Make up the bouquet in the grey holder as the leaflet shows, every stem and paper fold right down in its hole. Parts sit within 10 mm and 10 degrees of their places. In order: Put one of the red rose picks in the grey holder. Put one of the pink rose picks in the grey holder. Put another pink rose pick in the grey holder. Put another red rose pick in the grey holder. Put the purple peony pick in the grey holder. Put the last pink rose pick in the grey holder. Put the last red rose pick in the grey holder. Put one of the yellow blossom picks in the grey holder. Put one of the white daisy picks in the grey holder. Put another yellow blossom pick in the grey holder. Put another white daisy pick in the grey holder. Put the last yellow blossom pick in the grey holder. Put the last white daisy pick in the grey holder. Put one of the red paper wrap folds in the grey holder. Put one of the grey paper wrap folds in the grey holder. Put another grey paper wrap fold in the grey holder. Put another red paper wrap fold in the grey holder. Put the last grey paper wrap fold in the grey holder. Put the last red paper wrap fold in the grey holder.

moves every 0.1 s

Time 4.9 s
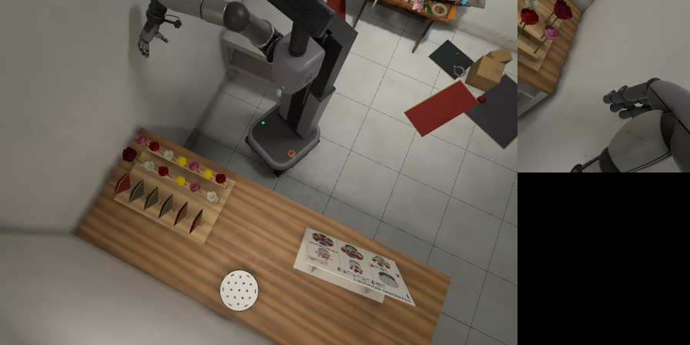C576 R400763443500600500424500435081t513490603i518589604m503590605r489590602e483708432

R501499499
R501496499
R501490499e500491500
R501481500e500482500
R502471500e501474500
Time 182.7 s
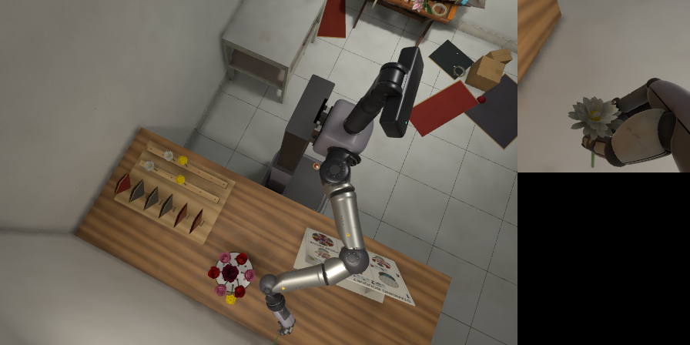C576 R524795180484577438574468441000t513532604i518542605m503545605r489539602e575740242

R499479504488516484500
R499480503489516484500
R499481503489517484500
R499482504489517484500
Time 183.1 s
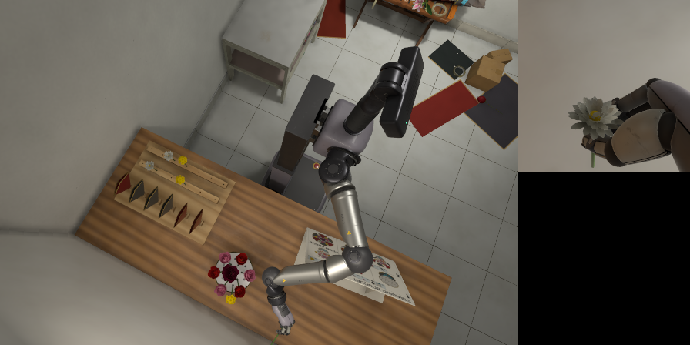C576 R523789181486572432555449434000t513532604i518542605m503545605r489539602e576735243

R499483504489518484500
R499484504489518485500
R499485504490519485500
R499485505490519486500
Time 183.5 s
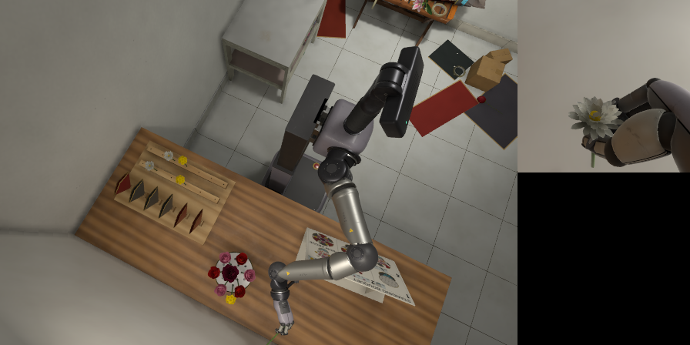C576 R522784181483566427532434432000t513532604i518542605m503545605r489539602e578729245

R499486505491520486500
R499487505491520486500
R499487505491520487500
R498487506490520487500
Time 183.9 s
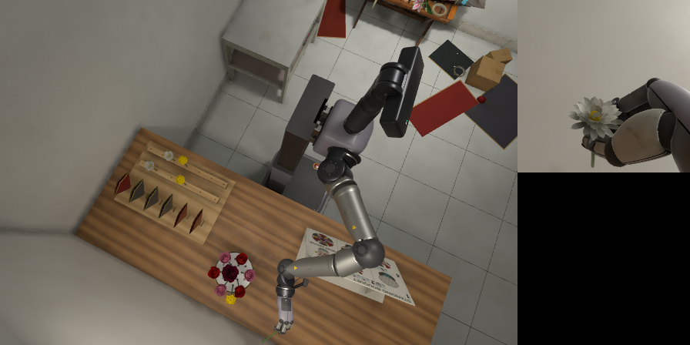C576 R522780183477562425506424435000t513532604i518542605m503545605r489539602e581723247

R498488506490521488500
R498489507491521488500
R498489507491521488500
R498490508491521489500
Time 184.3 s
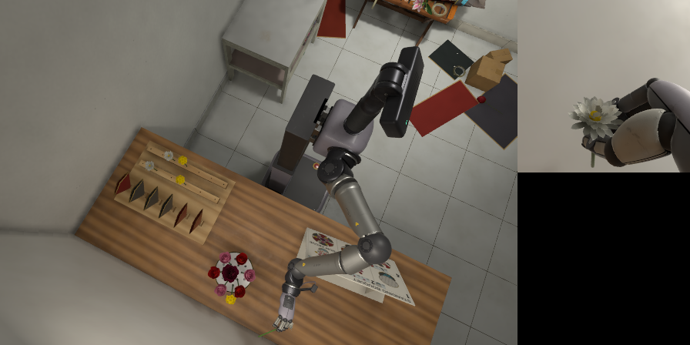C576 R520776184468558425482418445000t513532604i518542605m503545605r489539602e583718250

R497491509491521489500
R497492509491522490500
R496494510491522490500
R496494510490522491500
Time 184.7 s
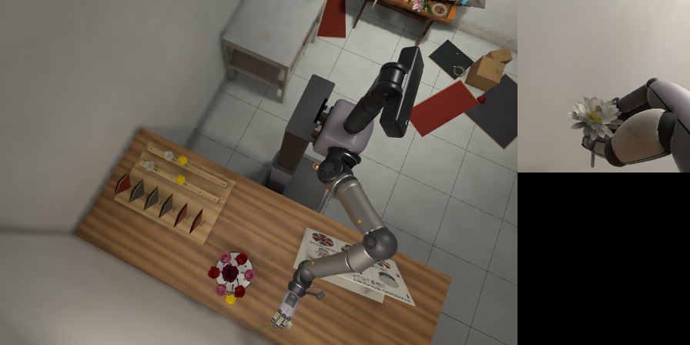C576 R519774187456555428461417460000t513532604i518542605m503545605r489539602e586714253

R496496510490522491500
R496497510490522491500
R495499510490523491500
R495500511490523491500
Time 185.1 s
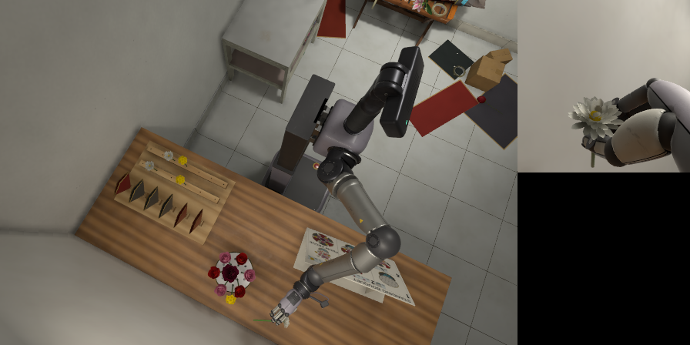C576 R517773190445552434446418481000t513532604i518542605m503545605r489539602e588713255

R495500511489523492500
R495501511489522493500
R494502510489522493500
R494503510489522493500
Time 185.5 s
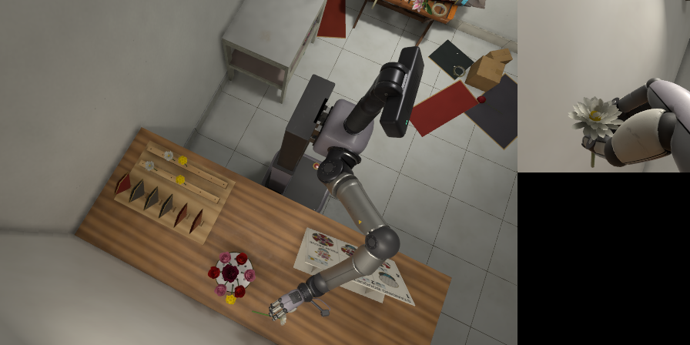C576 R515773193434549443437422505000t513532604i518542605m503545605r489539602e588714254

R494505510489523493500
R494505510488523494500
R494506511488523494500
R494506510488522494500t501504499r500499500
